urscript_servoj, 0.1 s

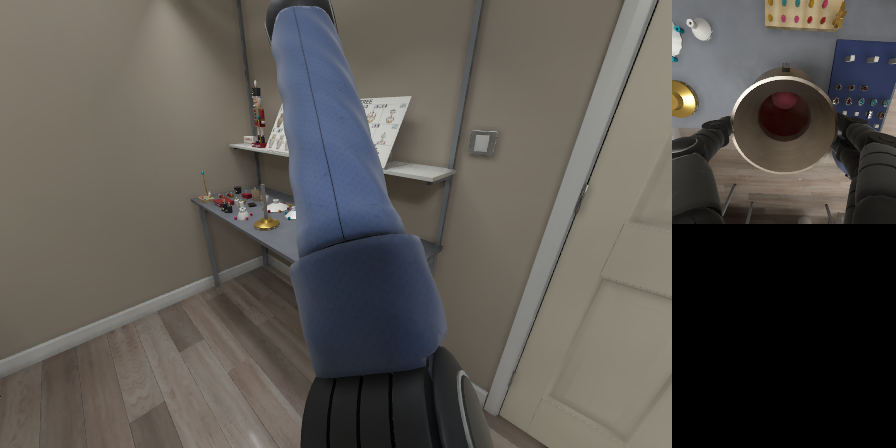R joints 151 34 109 68 44 65 -5, 464 -1035 1019, 0 0 -100, -89 46 0, 121, tips 0 -75 177, 15 69 179, -15 68 179. Torso joints 432. Base. Head -72 22. Camera 83 -98 1284, 28 -88 -39, -95 -31 0
servoj([2.6435, 0.5874, 1.9068, 1.1874, 0.7636, 1.1327, -0.0842])
rq_move(53)
set_thumb([0.000, -0.075, 0.177])
set_index([0.015, 0.069, 0.179])
set_middle([-0.015, 0.068, 0.179])
set_torso([0.432])
set_base([0.000, 0.000, 0.0000])
set_head([-1.2595, 0.3897])

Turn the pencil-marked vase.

servoj([2.6807, 0.5775, 1.9513, 1.2185, 0.5997, 1.1496, 0.1837])
rq_move(77)
set_thumb([0.000, -0.059, 0.179])
set_index([0.015, 0.057, 0.180])
set_middle([-0.015, 0.057, 0.180])
set_base([0.000, 0.000, -0.0004])
set_head([-1.2579, 0.3901])
